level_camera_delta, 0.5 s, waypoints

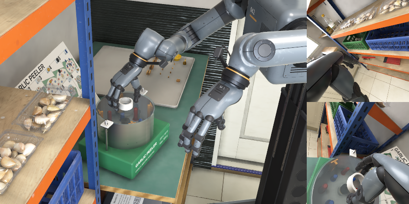R -69 754 1164, 1 100 1, -83 2 -56, 63, tips 17 7 124, 27 87 125, 6 86 124, -13 40 66. L 136 573 757, 0 100 1, 77 -1 64, 96, tips 17 13 122, 29 -106 123, 6 -107 125, -18 -107 121. Base. Camera 958, 2 54 84, 100 -3 0

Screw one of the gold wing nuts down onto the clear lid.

R500474500501502500499t500500500i500499501m500500500r500500500 L500500500500500500500 B500500500
